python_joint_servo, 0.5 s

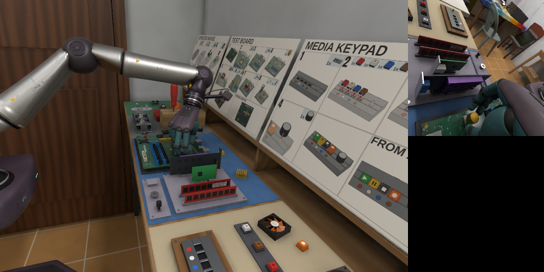R joints -21 53 -37 53 -1 103 124, 599 -42 47, 0 -1 -100, -69 -72 1, 22, tips 15 28 124, 24 65 126, 6 65 125, -10 40 62, -22 40 55. Torso joints 506. Base. Camera 404 -673 372, 34 86 -38, 94 -34 6
arm.servo_j([-0.367, 0.928, -0.652, 0.919, -0.020, 1.805, 2.167])
arm.gripper.move(0.022)
arm.move_thumb(0.015, 0.028, 0.124)
arm.move_index(0.024, 0.065, 0.126)
arm.move_middle(0.006, 0.065, 0.125)
arm.move_ring(-0.010, 0.040, 0.062)
arm.move_little(-0.022, 0.040, 0.055)
torso.move(0.506)
base.move(0.000, 0.000, 0.000)

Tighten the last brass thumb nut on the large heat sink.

arm.servo_j([-0.503, 0.520, -0.548, 1.544, -0.412, 0.902, 1.360])
arm.gripper.move(0.023)
arm.move_index(0.024, 0.066, 0.126)
arm.move_ring(-0.010, 0.041, 0.065)
arm.move_little(-0.021, 0.039, 0.060)
